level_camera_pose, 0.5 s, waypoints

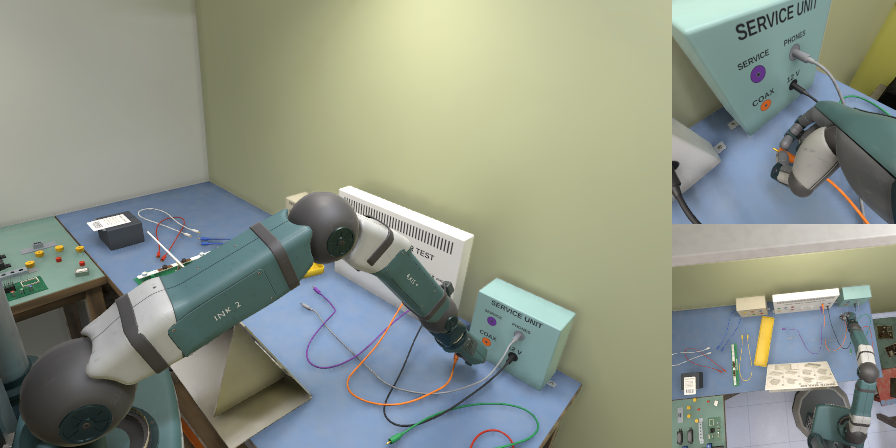R 317 684 771, -5 77 64, 89 33 -33, 0, tips 16 36 106, 19 56 109, 7 45 64. Base. Camera 720, 2 43 90, 100 -5 0
R579671443495577564589533467000t500500500i500500500m500500500 B500500500

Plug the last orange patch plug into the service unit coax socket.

R574672443493586551599513491000t501505498i501495497
